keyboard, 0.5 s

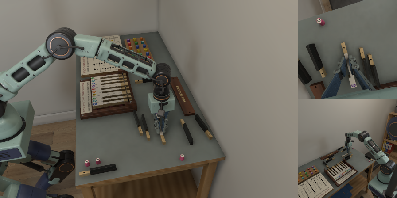R 42 805 729, 0 100 -1, -98 0 -21, 12. Base. Camera 839, -1 66 75, 100 1 0

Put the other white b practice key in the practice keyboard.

> r15 x12
